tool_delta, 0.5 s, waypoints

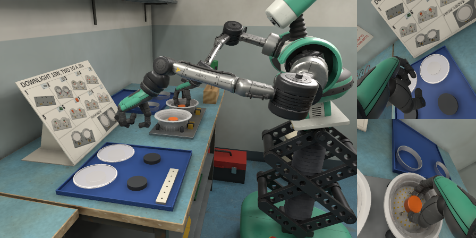R 18 405 1218, -3 100 5, -72 -6 69, 35, tips 14 21 124, 24 71 125, 7 72 125, -10 43 56, -22 42 51. L -135 326 755, 1 100 0, 100 -1 -7, 14, tips 17 -26 106, 18 -68 108, 6 -44 74, -10 -40 66, -21 -39 59. Base. Camera 1229, 0 36 93, 100 0 0

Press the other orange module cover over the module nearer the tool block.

R500500495500500500509t500494500i500505500m500505500r500500500l500500500 L500500500500500500501t500501500i500500500m500500500r500500500l500500500 B500500500
